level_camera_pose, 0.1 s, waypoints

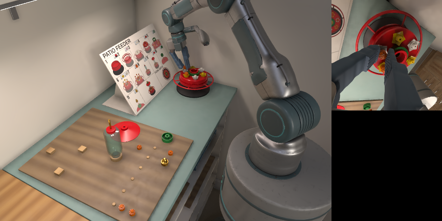R 94 577 1105, 27 96 -9, 91 -29 -30, 16. Base. Camera 694, -1 61 79, 100 1 0
R524644526527596491591471470016 B500500500

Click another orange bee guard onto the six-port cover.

R524646526527596491591471470014
